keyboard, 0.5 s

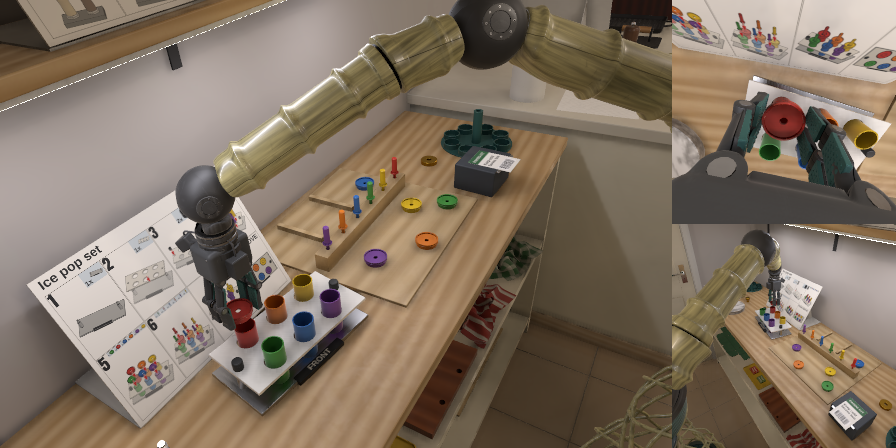R -228 621 654, 0 100 0, 65 0 76, 50. Base. Camera 1616, -5 58 82, 100 8 0

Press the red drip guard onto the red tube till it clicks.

> d6 f10 s5 x10
